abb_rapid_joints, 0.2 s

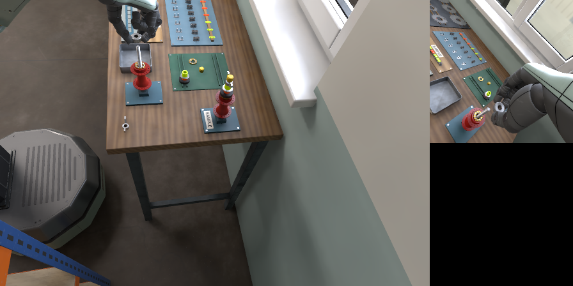R joints 21 8 124 23 -100 -29, 540 -75 1007, 0 0 -100, 95 31 0, 17, tips 19 37 148, 31 73 150, 8 73 149, -13 52 67. Torso joints 724. Base. Camera 529 -666 1467, 23 48 -85, 96 -24 13
MoveAbsJ [20.8,7.5,123.6,22.8,-99.9,-28.7], vmax, fine, tool0;
g_MoveTo 16.9;
Set_thumb [19.3,36.9,148.5];
Set_index [30.9,73.0,150.1];
Set_middle [8.4,72.8,149.4];
Set_ring [-13.5,52.1,66.9];
Set_torso [724.5];
Set_base [0.0,0.0,0.0];

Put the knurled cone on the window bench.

MoveAbsJ [22.7,5.2,121.8,19.0,-94.8,-25.3], vmax, fine, tool0;
g_MoveTo 1.6;
Set_thumb [20.4,45.2,146.3];
Set_index [29.8,66.8,148.2];
Set_middle [8.3,70.3,148.3];
Set_base [0.1,0.0,0.0];
